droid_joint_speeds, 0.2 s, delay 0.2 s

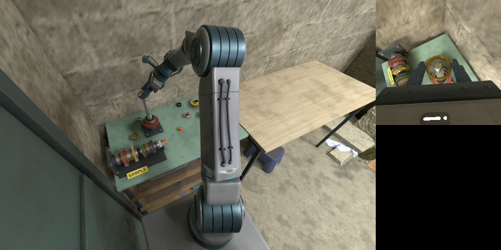R joints 23 31 18 94 45 53 77, 648 53 276, 28 66 -70, 92 -39 0, 57. Torso joints 519. Camera -5 117 747, 60 -28 -75, -42 -91 0

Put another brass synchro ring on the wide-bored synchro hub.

[0.04, 0.36, 0.06, 0.13, 0.16, -0.34, -0.43, 0.57, 0.000]
